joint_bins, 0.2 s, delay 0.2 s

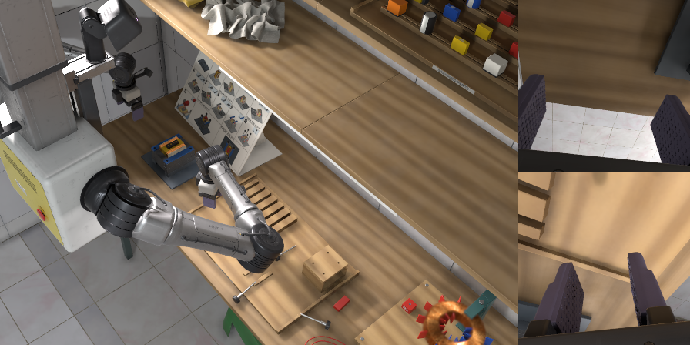R joints 51 35 -75 118 58 -97 138, 394 -112 94, 0 -1 -100, -87 -49 1, 42. L joints 64 70 -81 120 74 -81 48, 409 345 149, 0 0 -100, -5 -100 0, 94. Torso joints 387. Base. Camera -344 -1048 1544, 47 47 -74, 73 -68 3

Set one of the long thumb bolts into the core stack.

116 144 141 129 126 133 140 114 128 128 128 128 128 128 128 255 128 128 128 128
